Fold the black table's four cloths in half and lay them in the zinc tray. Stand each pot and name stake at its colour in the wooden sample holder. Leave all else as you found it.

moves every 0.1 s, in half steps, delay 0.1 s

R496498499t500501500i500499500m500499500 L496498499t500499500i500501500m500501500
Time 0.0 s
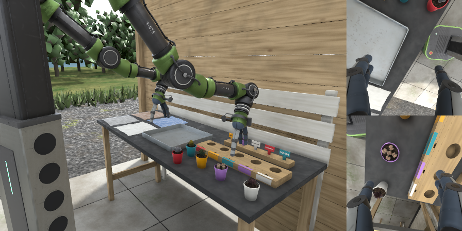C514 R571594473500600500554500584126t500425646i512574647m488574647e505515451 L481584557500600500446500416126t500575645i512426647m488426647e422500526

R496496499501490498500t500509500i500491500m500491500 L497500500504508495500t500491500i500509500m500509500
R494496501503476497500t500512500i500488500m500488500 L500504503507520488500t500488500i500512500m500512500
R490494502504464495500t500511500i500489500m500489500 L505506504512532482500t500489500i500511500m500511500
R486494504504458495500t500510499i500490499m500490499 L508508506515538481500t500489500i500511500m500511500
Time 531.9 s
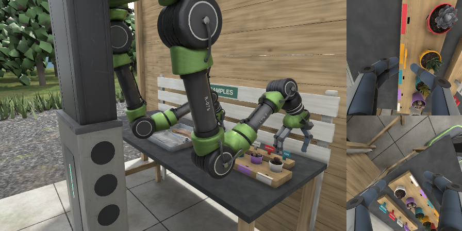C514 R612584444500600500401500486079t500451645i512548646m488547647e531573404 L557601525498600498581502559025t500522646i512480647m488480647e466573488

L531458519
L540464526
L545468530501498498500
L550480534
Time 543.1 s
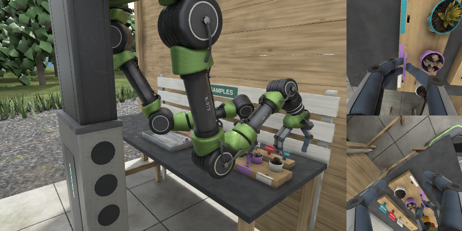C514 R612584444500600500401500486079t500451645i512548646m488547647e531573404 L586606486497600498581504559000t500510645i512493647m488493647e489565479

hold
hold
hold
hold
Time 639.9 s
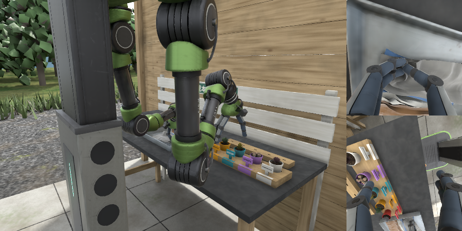C514 R559578463500600500410500457126t500425645i512574646m488574646e513576396 L500626574500600500427500568000t500505641i512495643m488495643e458574496

L505502491t500521504i500480503m500481503
L505504491t500519504i500483503m500484503
L503506492t500516502i500486502m500488502
L503506492t500513502i500489502m500490502
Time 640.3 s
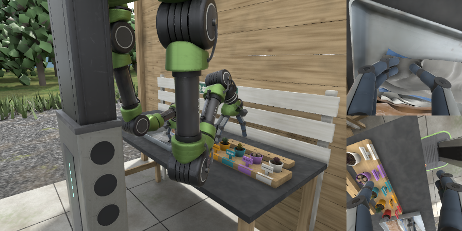C514 R559578463500600500410500457126t500425645i512574646m488574646e513576396 L502625573500600500427500568025t500521644i512479645m488479646e458574496

L503506492t500507501i500494501m500494501
L503504492t500494499i500504500m500503500
L504504493t500482495i500512497m500512497
L504502493t500472489i500520494m500519494
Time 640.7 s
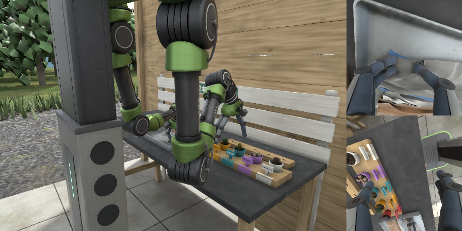C514 R559578463500600500410500457126t500425645i512574646m488574646e513576396 L502625572500600500427500568034t500527645i512475646m488476646e458574496

L504502493t500476490i500519494m500519494
L503500492t500489496i500510497m500510497
L503500492t500501503i500502501m500502501
Lt500504504i500499502m500499502
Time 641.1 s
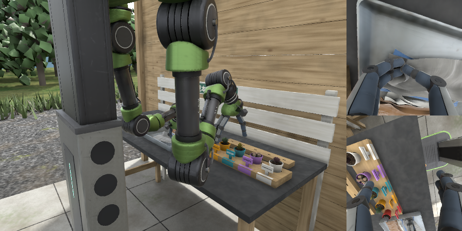C514 R559578464500600500410500457126t500425645i512574646m488574646e513576396 L503626571500600500427500568000t500504637i512491642m488491642e458574495

Lt500506504i500498502m500497502
Lt500505503i500497502m500497502
Lt500504503i500497502m500497502
Lt500504502i500496502m500496502
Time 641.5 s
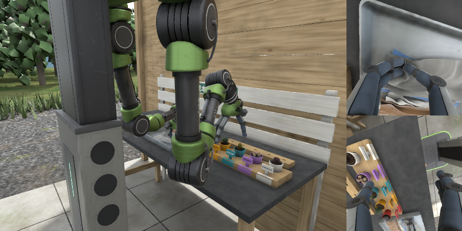C514 R559578463500600500410500457126t500425645i512574646m488574646e513576396 L504626571500600500427500568002t500509642i512490644m488490644e458574495

Lt500504502
hold
Li500497502
Li500497502m500497502
Lt500505502i500494502m500495502
Lt500512502i500488502m500488502
Lt500518502i500482502m500482502
Lt500518501i500482501m500482501
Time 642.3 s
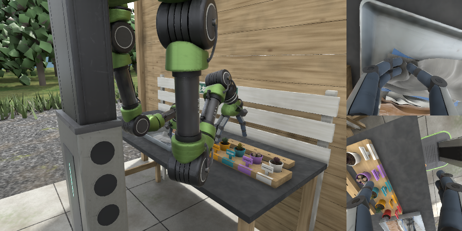C514 R559578463500600500410500457126t500425645i512574646m488574646e513576396 L504625571500600500427500568011t500515644i512486645m488486646e458574495

Lt500515501i500484501m500484501
Lt500512500i500486500m500487500
Lt500509500i500489501m500488501
Lt500509500i500491501
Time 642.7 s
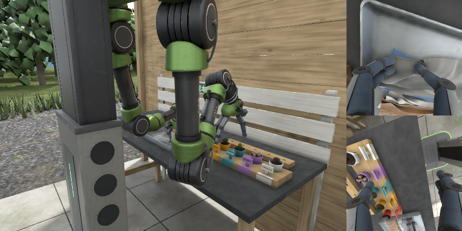C514 R559578463500600500410500457126t500425645i512574646m488574646e513576396 L504625571500600500427500568041t500530645i512471646m488472646e458574495

L498502499t500506500
Lt500497500i500504500m500500501
Lt500488498i500511498m500507499
L498500499t500481496i500517497m500513498
